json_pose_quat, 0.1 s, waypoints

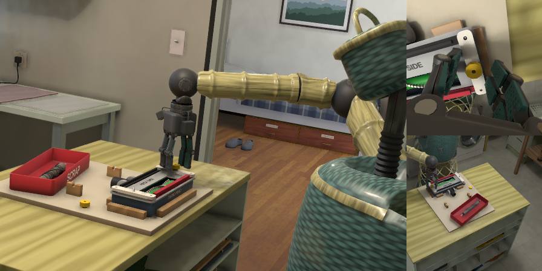R 774 -110 95, -1 0 -100, -11 -99 0, 51. Camera -547 1063 575, 70 -68 -22, -67 -73 11
{"arm": {"position": [0.774, -0.110, 0.095], "rotation": [0.001, -0.999, 0.054, 0.003], "gripper": 0.051}}

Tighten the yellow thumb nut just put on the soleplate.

{"arm": {"rotation": [0.002, -0.964, -0.267, 0.003]}}
